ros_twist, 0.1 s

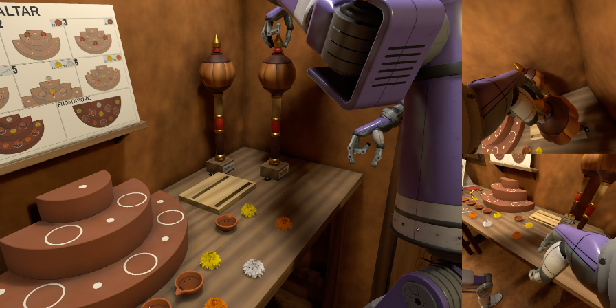R 286 -94 166, -30 29 -91, 69 72 0, 28, tips 15 17 124, 15 77 126, 6 43 75, -10 40 66. L 618 16 483, 0 -1 -100, -70 -71 1, 31, tips 15 -24 125, 24 -70 126, 7 -70 125, -10 -41 62. Base. Camera -428 598 562, 87 -34 -37, -37 -93 -2

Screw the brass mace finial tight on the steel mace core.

right_twist: {linear: {x: 0.000, y: 0.000, z: 0.000}, angular: {x: 0.00, y: 0.00, z: 0.00}}
right_gripper: {position: 0.028}
right_thumb: {thumb_x: 0.000, thumb_y: 0.000, thumb_z: 0.000}
right_index: {index_x: 0.000, index_y: 0.000, index_z: 0.000}
right_middle: {middle_x: 0.000, middle_y: 0.000, middle_z: 0.000}
right_ring: {ring_x: 0.000, ring_y: 0.000, ring_z: 0.000}
left_twist: {linear: {x: -0.001, y: 0.004, z: 0.004}, angular: {x: 0.00, y: 0.03, z: 0.06}}
left_gripper: {position: 0.030}
left_thumb: {thumb_x: 0.000, thumb_y: 0.000, thumb_z: 0.000}
left_index: {index_x: 0.000, index_y: 0.000, index_z: 0.000}
left_middle: {middle_x: 0.000, middle_y: 0.000, middle_z: 0.000}
left_ring: {ring_x: 0.000, ring_y: 0.000, ring_z: 0.000}
cmd_vel: {linear: {x: 0.000, y: 0.000}, angular: {z: 0.00}}
